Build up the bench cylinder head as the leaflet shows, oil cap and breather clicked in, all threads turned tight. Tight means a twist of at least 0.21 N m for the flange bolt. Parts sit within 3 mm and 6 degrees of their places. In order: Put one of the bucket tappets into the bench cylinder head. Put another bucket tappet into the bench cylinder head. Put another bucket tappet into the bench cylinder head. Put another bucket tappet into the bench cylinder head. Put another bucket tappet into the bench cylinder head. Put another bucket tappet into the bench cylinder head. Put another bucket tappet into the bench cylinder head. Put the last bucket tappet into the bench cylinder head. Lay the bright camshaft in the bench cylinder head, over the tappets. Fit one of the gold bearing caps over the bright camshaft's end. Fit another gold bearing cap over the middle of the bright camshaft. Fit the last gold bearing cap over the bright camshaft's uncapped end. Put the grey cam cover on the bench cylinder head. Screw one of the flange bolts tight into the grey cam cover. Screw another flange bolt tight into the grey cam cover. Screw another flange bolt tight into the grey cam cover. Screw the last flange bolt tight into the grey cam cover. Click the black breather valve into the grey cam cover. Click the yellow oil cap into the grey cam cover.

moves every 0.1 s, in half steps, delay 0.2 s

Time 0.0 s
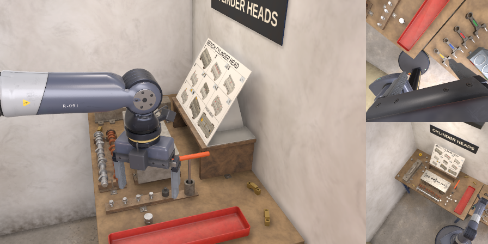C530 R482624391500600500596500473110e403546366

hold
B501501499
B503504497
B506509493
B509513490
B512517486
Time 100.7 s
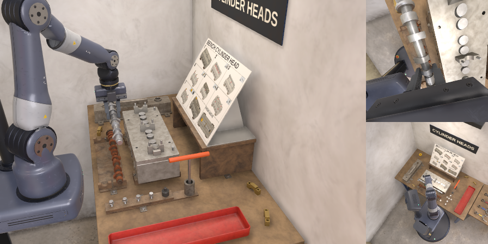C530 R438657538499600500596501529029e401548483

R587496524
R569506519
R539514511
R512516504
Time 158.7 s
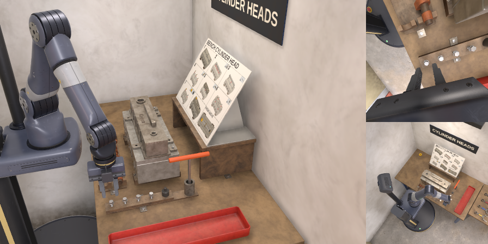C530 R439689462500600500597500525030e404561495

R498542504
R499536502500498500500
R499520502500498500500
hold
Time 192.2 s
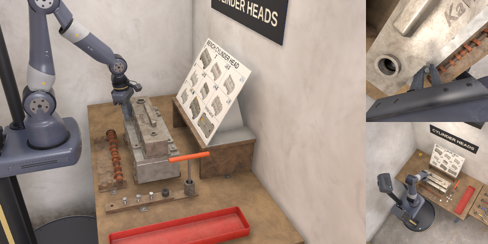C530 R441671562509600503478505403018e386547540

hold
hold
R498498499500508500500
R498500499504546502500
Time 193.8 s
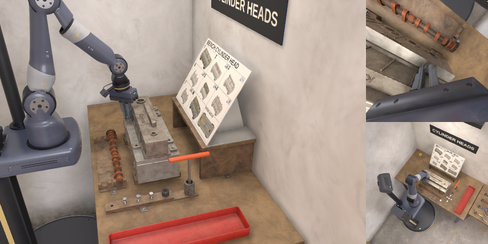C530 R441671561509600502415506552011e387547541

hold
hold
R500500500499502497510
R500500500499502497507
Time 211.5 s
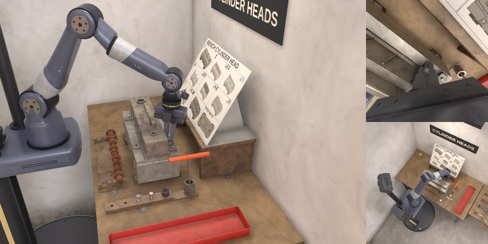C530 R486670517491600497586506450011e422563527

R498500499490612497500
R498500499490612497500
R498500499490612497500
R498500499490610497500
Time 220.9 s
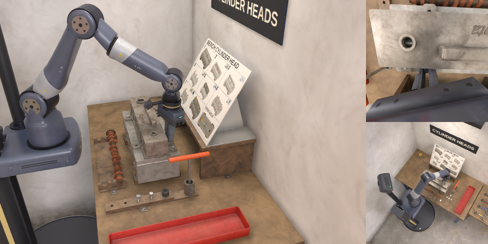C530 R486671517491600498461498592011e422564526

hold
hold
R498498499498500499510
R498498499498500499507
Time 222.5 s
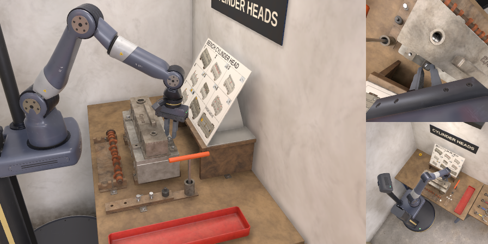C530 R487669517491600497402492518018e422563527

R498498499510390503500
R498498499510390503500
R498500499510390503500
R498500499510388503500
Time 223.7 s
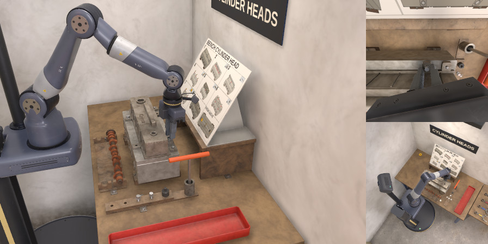C530 R487669517491600498570504429018e422563527

R498498499510390503500
R498500499510390503500
R498500499510388503500
R496502500510386503500
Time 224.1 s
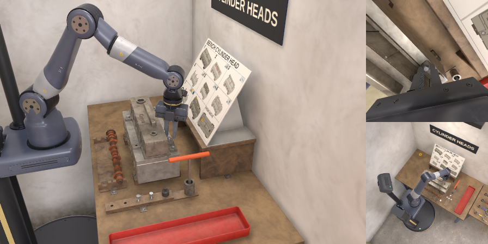C530 R487669517491600498599509505018e422564526

R494506499510386503500
R494508499511388501500
R495510497508396502500
R496506498506434501500
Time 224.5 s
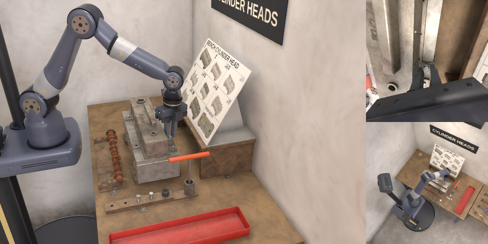C530 R486670517491600498554507584018e422564526

R498502499502478501500
R498498499
hold
hold
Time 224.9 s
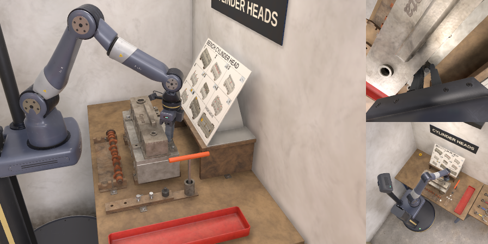C530 R486671517491600497527505596018e422564526

hold
R498498499501500498482
hold
hold
hold
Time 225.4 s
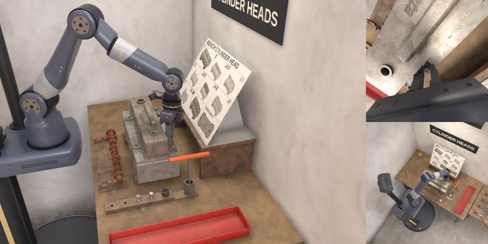C530 R486671517491600497527505596014e422564526

R498500499497526501500
R498500499494572499500
R498500499490606497500
R498500499488616496500
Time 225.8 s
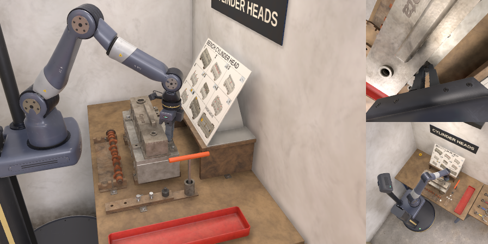C530 R486671517491600498541506591013e422564526

R498500499487618498500
R498500499489616499500
R498500499490616497500
R498500499490616497500
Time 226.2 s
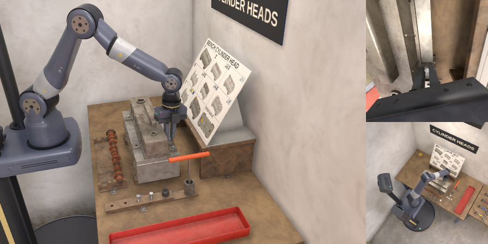C530 R486671517491600497596509527012e422564526

R498500499490618497500
R498500499489616499500
R498500499489616499500
R498500499490614497500
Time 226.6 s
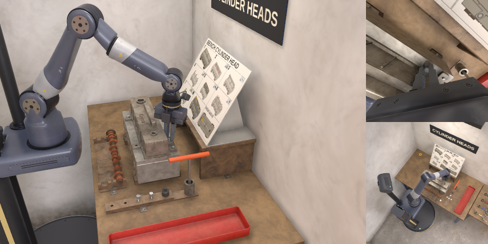C530 R486671517492600498582506443011e422564526

R498500499490616497500
R498500499488618496500
R498500499488618496500
R498500499488614496500
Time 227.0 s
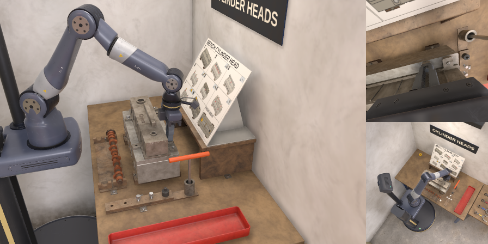C530 R486671517491600498508499400011e422564526

R498500499487616498500
R498500499487616498500
R498500499487616498500
R498500499487618500500
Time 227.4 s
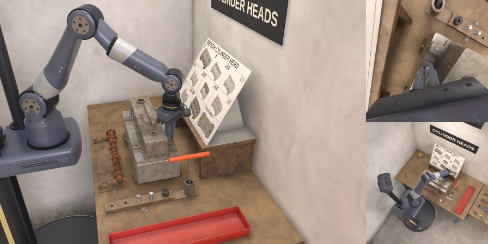C530 R486671517492600499422493438011e422564526

R498500499487616500500
R498500499487616498500
R498500499489618499500
R498500499489616499500
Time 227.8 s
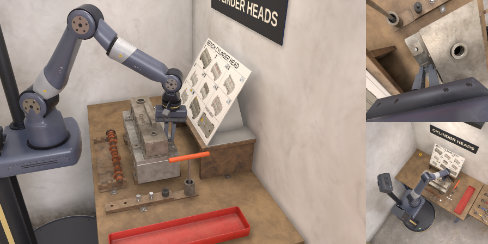C530 R486671517492600498401492511012e422564526

R498500499489616499500
R498500499490614497500
R498500499492590498500
R498500499496544500500
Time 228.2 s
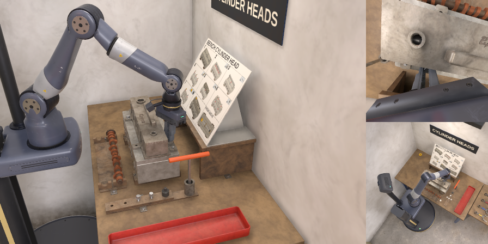C530 R486671517491600498445497583011e422564526

R498500499498512499500
R498500499498502499500
hold
R498500499498498499510
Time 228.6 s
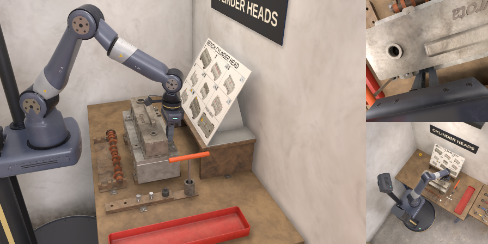C530 R486671517491600498473499596011e422564526

R498500499498498499507
R498500499500500500500
hold
R500494500502476501500
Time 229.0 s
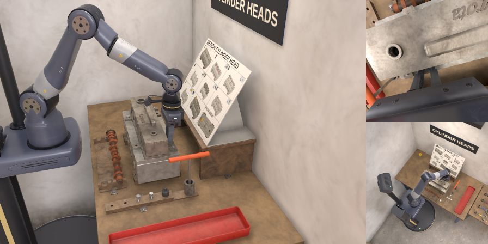C530 R486672517491600497472500596018e422564526

R502490501504434500500
R502488501508406502500
R504488502510398503500
R504492502510398503500
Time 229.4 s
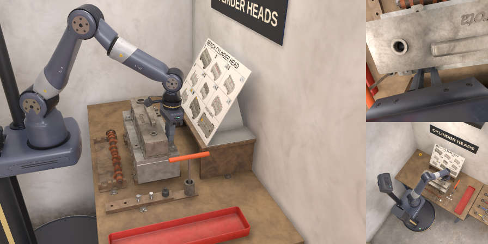C530 R486670517491600497443497582018e422564527

R500496500510396503500
R498498499510396503500
R498498499508396502500
R498500499508398502500
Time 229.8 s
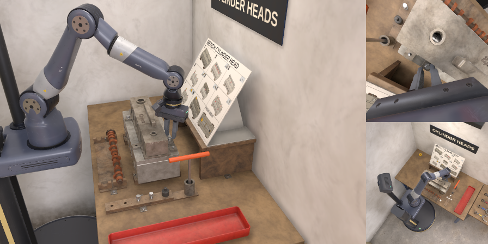C530 R487669517491600498402492518018e422564527

R498500499510396503500
R498500499510396503500
R498498499510398503500
R497500501510398503500
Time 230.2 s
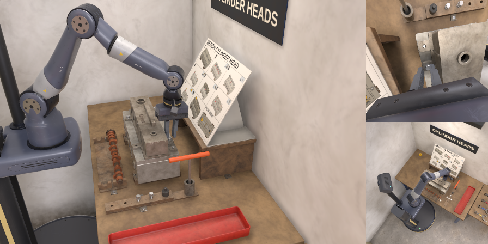C530 R487669517491600497418491443018e422563527

R494504499510394503500
R492508498508396502500
R495510497508396502500
R496508498506418501500
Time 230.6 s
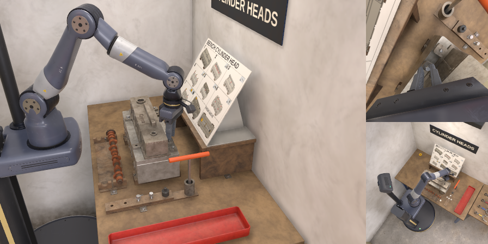C530 R486670517491600498481496402018e422563526

R498504499504460502500
hold
hold
R498498499
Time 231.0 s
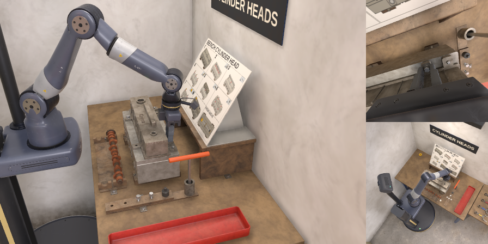C530 R486671517491600497528500404018e422564526

hold
hold
R498498499
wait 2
R498498499500500500482
hold
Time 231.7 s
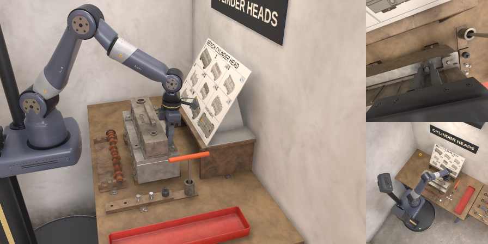C530 R486671517491600497528500404018e422564526

hold
hold
R498500499498508499500
R498500499495548497500
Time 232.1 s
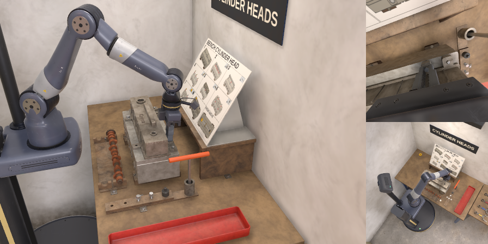C530 R486671517491600498528500404011e422564526

R498500499492592498500
R498500499490612497500
R499500497488616496500
R499500497486616497500
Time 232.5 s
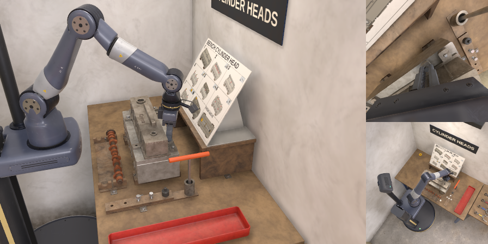C530 R486671517491600499472496404011e422564526

R497500496485616499500
R497500496487616500500
R497500496487616498500
R497500496487614498500
